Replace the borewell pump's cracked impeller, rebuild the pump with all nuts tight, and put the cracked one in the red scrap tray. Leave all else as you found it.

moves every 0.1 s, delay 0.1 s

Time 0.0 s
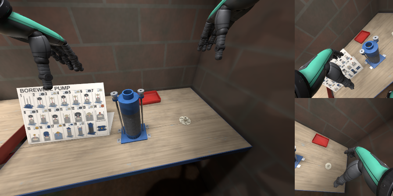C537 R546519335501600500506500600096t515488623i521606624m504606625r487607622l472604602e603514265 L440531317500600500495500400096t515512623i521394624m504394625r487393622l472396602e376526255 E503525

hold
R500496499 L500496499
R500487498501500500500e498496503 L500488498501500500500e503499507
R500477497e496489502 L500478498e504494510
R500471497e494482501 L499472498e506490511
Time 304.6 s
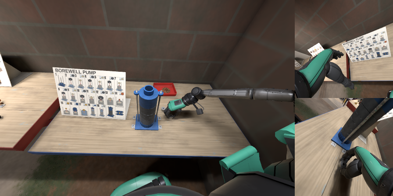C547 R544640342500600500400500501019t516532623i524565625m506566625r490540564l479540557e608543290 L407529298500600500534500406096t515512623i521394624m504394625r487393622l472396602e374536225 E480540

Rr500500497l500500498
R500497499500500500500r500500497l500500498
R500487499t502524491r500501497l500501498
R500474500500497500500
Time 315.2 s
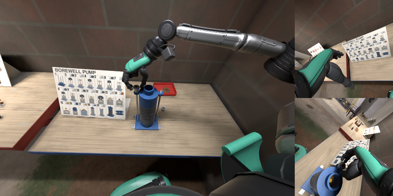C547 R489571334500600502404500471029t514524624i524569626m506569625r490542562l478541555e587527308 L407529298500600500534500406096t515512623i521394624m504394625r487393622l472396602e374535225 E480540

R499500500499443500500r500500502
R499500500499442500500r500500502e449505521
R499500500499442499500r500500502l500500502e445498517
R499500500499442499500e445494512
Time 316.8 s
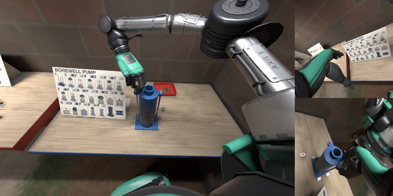C547 R488572334500600500564500423023t515527625i524565626m507566626r490541566l478540559e543516316 L407529298500600500534500406096t515512623i521394624m504394625r487393622l472396602e374535225 E480540

R500499500500508500500t501507498i499496499m500497498
R500500500500516500500t502519494i498492497m499493496r500500498l501500498
R500500500500533500500t503529490i498488495m499488494r500500497e515502502
R499499499500548500500t503526491r500500497l501500497
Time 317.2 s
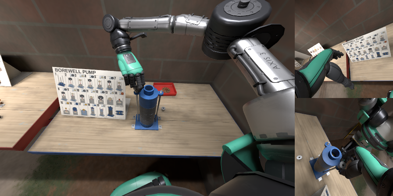C547 R488572334500600500549500413020t515529624i524563626m506565625r490541565l479540558e545516316 L407529298500600500534500406096t515512623i521394624m504394625r487393622l472396602e374535225 E480540

R500499498500556500500t501520494i498491497m500491497r500500497e538499499
R500499498500558500500t501519494m500490496r500500497l500500498
R499499498500559500500r500500497l500500498
R499499499500558500500r500500497l500500498
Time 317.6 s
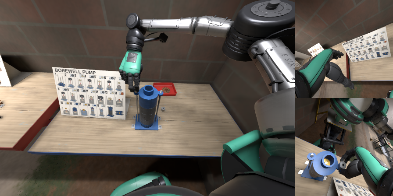C547 R489572334501600501472501404020t516529625i524563625m507565625r490540561l479540555e559517316 L407529298500600500534499406096t515512623i521394624m504394625r487393622l472396602e374536225 E480540

R499499499500558501500t501520493r500501497l500501498
R498499499500558501500l500501498e548494479
R498500499500559500500t501521493i499491497r500501498l500501498
R498500499500558500500t501524492i498489497m499489496r500501498e531481475
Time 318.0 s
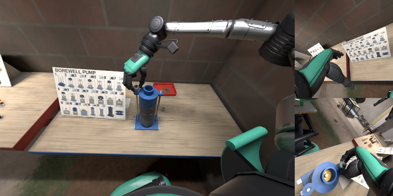C547 R489572334501600500410501457020t515529624i524563625m507564625r490541558l478541552e579516310 L407529298500600500534500406096t515512623i521394624m504394625r487393622l472396602e373536225 E480540

R498500499500552501500t502527490i498488496m499488495l500501499
R499500499500546501500t503528489m499487495r500501499e507468478
R499501500500543500500r499501499
R499501501500540499500e487461482
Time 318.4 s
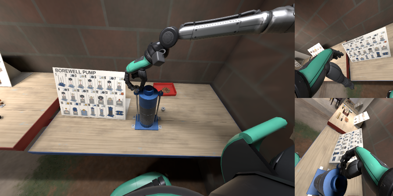C547 R488572334500600500404500527018t513529624i524562625m506565625r490542556l478542551e589507300 L407529298500600500534500406096t515512623i521394624m504394625r487393622l472396602e373536225 E480540

R500501501500538499500e486474490
R500501501500538498500e487487499
R501501501500543498500e484498509
R501502502501549498500e478505518
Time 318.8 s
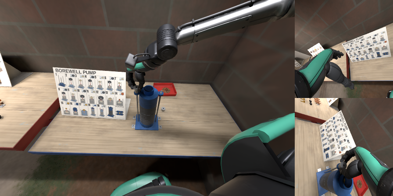C547 R488572333499600499432500574018t513530624i524562625m506566625r489543556l478542551e584496295 L407529298500600500534500406096t515512623i521394624m504394625r487393622l472396602e374536225 E480540

R501501502501554498500t505526490m500485494r500501500e468509524
R502501502501557498500e455502522
R502501502500559498500
R502501501500559497500
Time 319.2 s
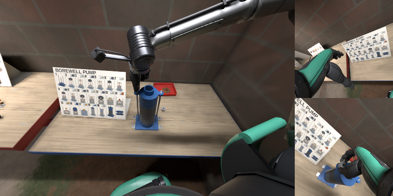C547 R488572334498600500514500599018t517530624i524563625m506565625r490543556l478542551e567496304 L407529298500600500534500406096t515512623i521394624m504394625r487393622l472396602e374536225 E480540

R502501501500559498500t500527490e443495505
R502501501500559498500e449496501
R502500500500559498500e454501500
R502500500499558498500
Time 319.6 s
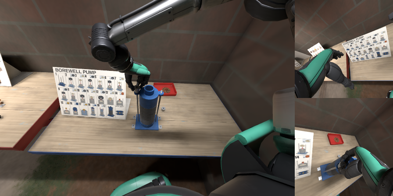C547 R488572334499600501583500556018t517530624i524562625m506564625r490543556l478542551e546495306 L407529298500600500534500406096t515512623i521394624m504394625r487393622l472396602e374535225 E480540

R502500499499551499500
R502500499499544499500e482510504
R502500498499538499500e482501497
R502500498500527499500e484493492
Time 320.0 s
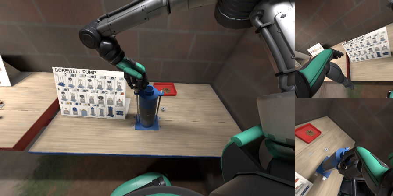C547 R488572334500600500600500499018t516529624i524562625m506564625r490543556l478542551e538498307 L407529298500600500534499406096t515512623i521394624m504394625r487393622l472396602e374536225 E480540

R501500499500512500500
hold
hold
R501499498t500525491i498490497m500489496
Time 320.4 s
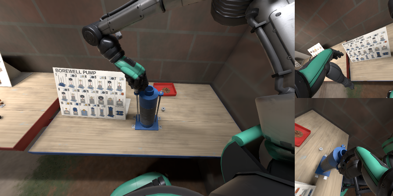C547 R488573334500600501598500482018t516529624i524562625m506564625r490543556l478542551e534497305 L407529298500600500534500406096t515512623i521394624m504394625r487393622l472396602e374536225 E480540

R500499498499496500500t500512497i499496499m500495498
R501499498499486500500t500499500i500501500m499500500
R501499498500475500500m500501500e505490494
R501499499500460500500t499499500i500501500m500502500
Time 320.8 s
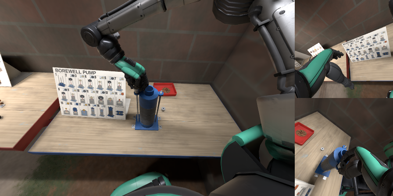C547 R488572334500600500600500499022t517526625i524563625m506565625r490543556l478542551e535495304 L407529298500600500534499406096t515512623i521394624m504394625r487393622l472396602e374536225 E480540

R500499499500448500500t499499500i500502500m500503500
R500499499499443501500t499498500i500504500m500505500e530485493
R500500500499442501500t499497499i500504499m500506500
R501500500500442501500t499498499
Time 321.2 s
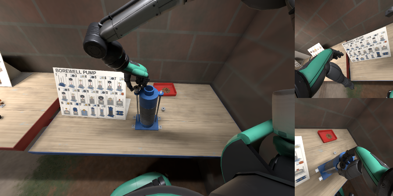C547 R488572334500600500579500561027t516525625i524566625m506569625r490543556l478542551e543491302 L407530298501600500534500406096t515512623i521394624m504394625r487393622l472396602e374536225 E480540

R500500499500442501500i500502500m501500500r500498503l501498502e554507502
R499499499500442501500t499501500r500499503l500499503
R499499499500441501500r500498506l501498505
R499499499500441501500r500499504l500500504e563535502
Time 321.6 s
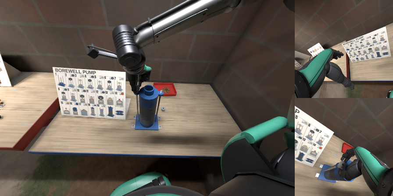C547 R488572334500600499508501600030t515524624i524569625m507570625r490542559l478540553e563492302 L407529298500600500534499406096t515512623i521394624m504394625r487393622l472396602e374536225 E480540

R500499499500443501500l500500502
R500499500500447502500r500500502l500500502
R500499500500451502500r500500502e533526494
R499499501500454502500r500500502
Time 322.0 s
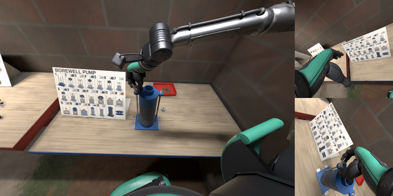C547 R488572333501600500435501576030t515524624i524569625m507570625r490541563l478540557e585506302 L407529298500600500534500406096t515512623i521394624m504394625r487393622l472396602e374536225 E480540

R499498501500455502500r500500502l501500501e515532504
R500499501500455501500l501500501e507540511
R501499502500452501500e498544516
R501499502499449501500r500500501l500499501
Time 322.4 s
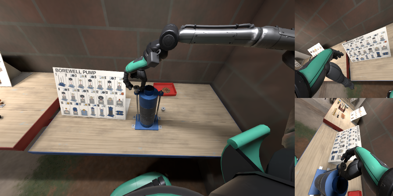C547 R488572333501600501401501512030t515524624i524569625m507570625r490541565l479540559e591522305 L407529298500600500534500406096t515512623i521394624m504394625r487393622l472396602e374536225 E480540

R501500502499446501500
R500498501499444501500
R499499500499443501500e459507521
R499500500499442501500
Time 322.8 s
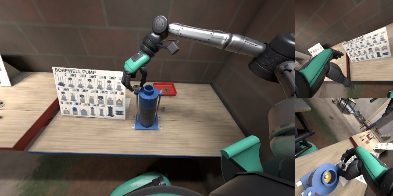C547 R489572333500600501415501447030t515524624i524569625m507570625r490541566l478539560e583528311 L407529298500600500534500406096t515512623i521394624m504394625r487393622l472396602e374535225 E480540

R500499501499442500500e448501517
R500500501499442499500e445495513
R500500501500442499500
R499500500500442500500e452493504
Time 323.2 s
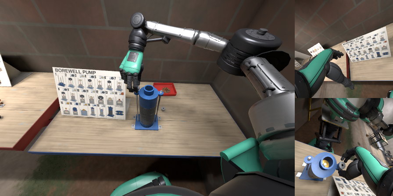C547 R488572334499600500482500402030t515524624i524569625m507570625r490541566l478539560e563528318 L407529298500600500534500406096t515512623i521394624m504394625r487393622l472396602e374536225 E480540

R500501499500442499500e456481499
R500501500500443499500e461463492
R501500500500459499500e473466490
R501498500500481499500
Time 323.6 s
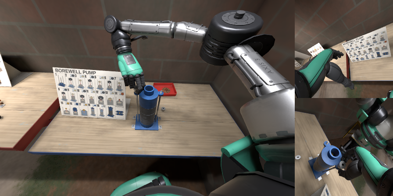C547 R488573334499600500559500419030t515524624i524569625m507570625r490541566l478539560e546521318 L407530298500600500534500406096t515512623i521394624m504394625r487393622l472396602e374536225 E480540

R501501500
hold
hold
Rt500504500i500495500m500495500
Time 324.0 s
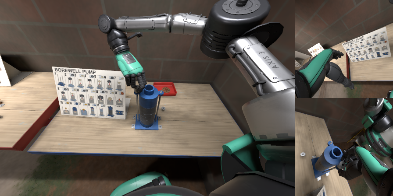C547 R488572333500600500565500424030t515524624i524569625m507570625r490541566l478539560e543516316 L407529298500600500534499406096t515512623i521394624m504394625r487393622l472396602e374535225 E480540

R500500499500502500500i500491500
Rt500504500i500496500m500495500
R500500500500503500500t500499500i499501500m500495500
R500500500500507500500t501506499i499497499m499497499
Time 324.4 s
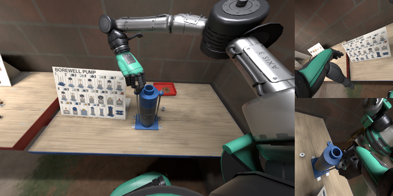C547 R488572333500600500563500422023t515527624i524565625m507565626r490541566l478539560e543516316 L407529298500600500534500406096t515512623i521394624m504394625r487393622l472396602e374535225 E480540

R500500500500513500500t501516496i498491498m499493497r500500497l501501498
R500500500500527499500t502520494i499489497m499492496e511501501
R500500500500544500500r500500497l501501497
R500499499500555500500t502519494i498489497m500491497r500500497e536498499
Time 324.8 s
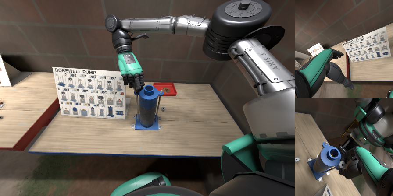C547 R488573334501600500539500408019t515529624i524564625m506564625r490541563l479540558e546517317 L407529298500600500534500406096t515512623i521394624m504394625r487393622l472396602e374536225 E480540

R500500499500558500500t503520493i497488496m500490496l500500498
R500499499500558500500t503524492i497487496m500489496r500500497l500500498
R500499499500558500500t504527490i498486495m499488495l500500498
R500500498500558500500r500501497l500501498
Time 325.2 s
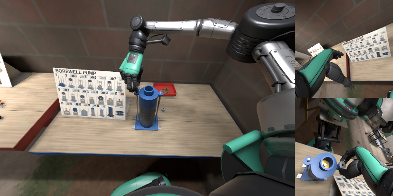C547 R488573334501600500458501409019t514529624i524563625m506563625r490541560l479540555e562517316 L407530299500600500534500406096t515512623i521394624m504394625r487393622l472396602e374536225 E480540

R499500498500559500500l500501498
R499500498500559500500r500501497l500501498e545490476
R499500498501558500500
R499500498501553500500e525477475
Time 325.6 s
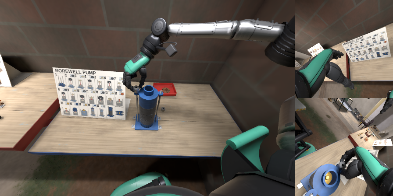C547 R488573334501600500404501471018t514529624i524562625m505562625r490542557l478541552e582515308 L407529298500600500534499406096t515512623i521394624m504394625r487393622l472396602e373535225 E480540

R499500498500547501500t505528490r500501499l500501499
R499501498500542500500e500464480
R499501498500540499500e490461482
R500502498501539498500e487469487
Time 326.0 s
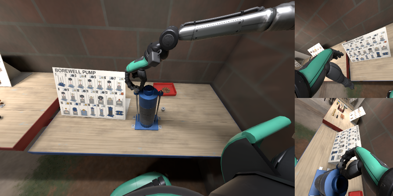C547 R488572334500600499407500536018t512529624i524561625m505563625r490542556l478542551e588505299 L407529298500600500534500406096t515512623i521394624m504394625r487393622l472396602e373536225 E480540

R500502499501538498500e487485497
R500502499501541498500e486496507
R500502499501547498500t509527490e480504516
R501502500501552498500e470504520
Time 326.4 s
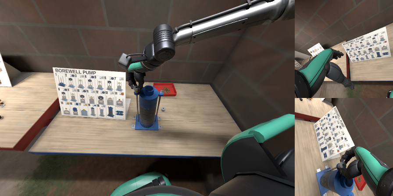C547 R488572334500600499442500581018t512529624i524562625m505564625r490542556l478542551e584497297 L407529298500600500534500406096t515512623i521394624m504394625r487393622l472396602e374536225 E480540

R501502500501556498500
R500501500501558498500
R500501500501559498500
R500501500500559498500e442493506
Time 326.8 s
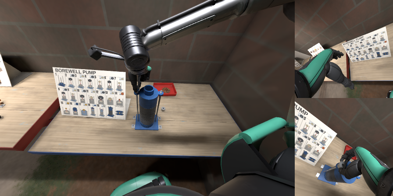C547 R488572334498600500529501596018t515529624i525563625m505563625r490542556l478542551e562495304 L407529298500600500534500406096t515512623i521394624m504394625r487393622l472396602e374536225 E480540

R500501501500558498500
R501501501500558497500e450500501
R501501501500558497500
R500501501500557498500t503527490i497485495m501490496e465510503
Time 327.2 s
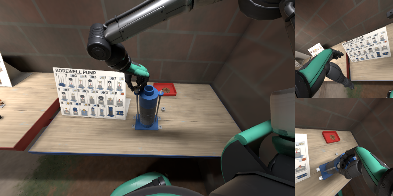C547 R488573334499600500585501552018t516529624i525563625m505562624r490542556l478542551e547494306 L407529298500600500534500406096t515512623i521394624m504394625r487393622l472396602e374536225 E480540

R500501501500554499500
R501501500499546499500e478504498
R501501500499527499500
hold
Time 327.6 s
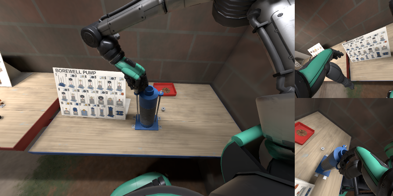C547 R488573334499600500599501485018t514529624i525562625m507563625r490542556l478542551e536497306 L407529298500600500534500406096t515512623i521394624m504394625r487393622l472396602e374536225 E480540

hold
hold
R501500501t503518494i498491497m499492497
R501500501500496499500t501504499i499498499m500498499
R501499501500486499500t500499500i500501500m500501500e500495496
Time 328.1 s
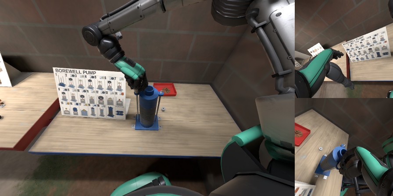C547 R488573334499600500598501481019t514529624i525562625m506563625r490542556l478542551e534497306 L407529298500600500534500406096t515512623i521394624m504394625r487393622l472396602e374536225 E480540

R500499501500474500500t500499500i500502500m501502500
R500499501500460500500t500499500i500502500m500502500
R501499500499449500500t500499500i500502500m500502500e525492499
R501500499500444500500t500497500i500504500m500504500
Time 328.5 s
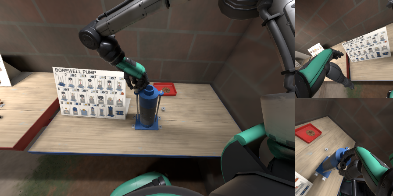C547 R488572334500600500597500526024t514526624i525565625m506565625r490542556l478542551e540493304 L407529298500600500534499406096t515512623i521394624m504394625r487393622l472396602e374535225 E480540

R501500500500443501500t500497499m500505500
R500500500500443501500m500503500
R500500499500443501500t501500500m500501500r500500503l501498502e549499496
R500500498500443501500m500499500r500499504l500499503
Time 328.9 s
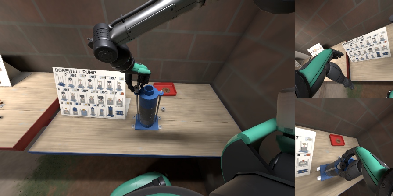C547 R488572334500600500556500583031t514523624i525568625m506570625r490542556l478542551e553492304 L407529298500600500534500406096t515512623i521394624m504394625r487393622l472396602e374536225 E480540

R499499498500443501500i499501500r500497504l501498505
R500500499500443501500r500499505l500499504e562533501
R500500500499443501500
R501500501499447501500r500500504l500500502
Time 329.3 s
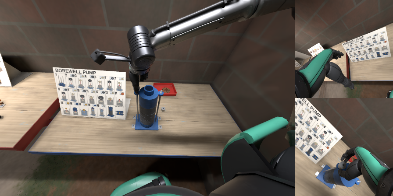C547 R488572334501600500477500597030t515524624i524569625m506569625r490540561l478540556e576499303 L407529298500600500534500406096t515512623i521394624m504394625r487393622l472396602e374536225 E480540

R500499501500452502500e532526494
R499499500500454502500r500500502l500500502
R499499500499455501500e515531504
R500499501499456501500l501500501e509540510
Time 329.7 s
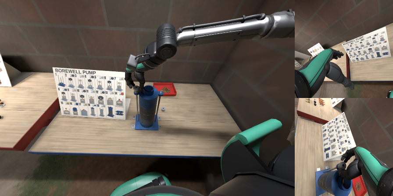C547 R488572334501600501418500557030t515524624i524570625m506569625r490540565l478540558e590510301 L407529298500600500534500406096t515512623i521394624m504394625r487393622l472396602e374536225 E480540

R502500502499454501500e499543515
R502500502498450501500l501499501
R501500501498446501500
R499499500499444501500
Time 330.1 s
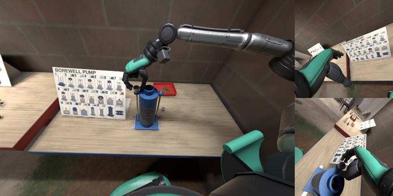C547 R488572334501600501400501494030t515524624i524570625m506569625r490541566l479539559e590525306 L407529298500600500534500406096t515512623i521394624m504394625r487393622l472396602e374536225 E480540

R499499500499443500500
R499499500499442500500e450504521
R500500500498442500500
R500500500499442499500e445495513
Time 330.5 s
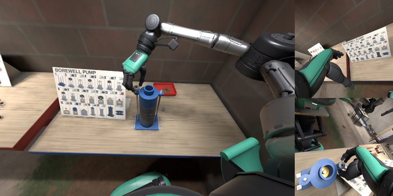C547 R488572334499600501444501417030t515524624i524570625m506569625r490541566l479539560e569529317 L407529298500600500534500406096t515512623i521394624m504394625r487393622l472396602e374535225 E480540

R500501500499442499500
R499500500500442499500e450491504
R499501499500443499500e457478498
R500501499500443498500e462462492
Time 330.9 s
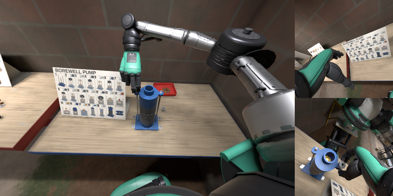C547 R488573334499600500513501401030t515524624i524570625m506569625r490541566l479539560e554528319 L407529298500600500534500406096t515512623i521394624m504394625r487393622l472396602e374536225 E480540

R501500499500459498500e474469491
R501498500500481498500
hold
hold
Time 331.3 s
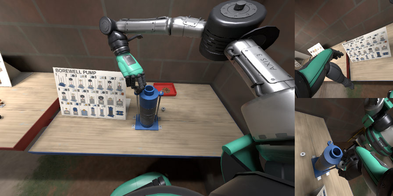C547 R488573334500600500565500424030t515524624i524570625m506569625r490541566l479539560e543517317 L407529298500600500534500406096t515512623i521394624m504394625r487393622l472396602e374536225 E480540

R500500500500502500500
Rt500506500i500496500m500496500
R500500499500502500500t500509500
R500500499500504500500t500504500i500496500m500496500
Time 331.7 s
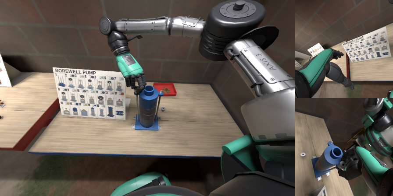C547 R488573334500600500564500423028t515525624i524569625m506568625r490541566l479539560e543517316 L407529298500600500534499406096t515512623i521394624m504394625r487393622l472396602e374536225 E480540

R500500500500509500500t500498500i500498500m500501500
R500500500500516500500t501509497i499496499m500496498r500500499l500500499e505499500
R500500500500533500500t502521493i499492497m499490496r500500497l500500497
R500499499500548500500t503528490i498487496m499486495e527500501
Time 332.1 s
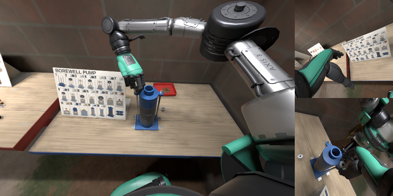C547 R488573334500600500554500416023t515528624i524566625m507567625r490540566l479539560e544517317 L407529298500600500534500406096t515512623i521394624m504394625r487393622l472396602e374536225 E480540

R501499499500556500500t503525491r500500497l501500497
R500499498500558500500t503525491i498487496r500500497l501501497
R500499498500559500500
R499499498500558500500t503526490m500489496r500500497l500500498
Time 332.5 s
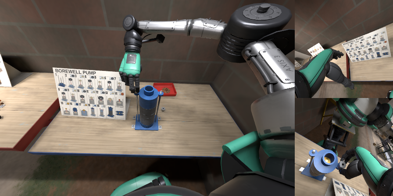C547 R488573334501600501482501402019t515530624i524564625m506564624r490540562l479539556e559518316 L407530298500600500534500406096t515512623i521394624m504394625r487393622l472396602e374536225 E480540

R499499498500558501500i498489496m500490496l500500498e551495483
R499500498500558501500r499501497l500500498
R499500498500557500500
R498500498500555500500l500501499e531482476
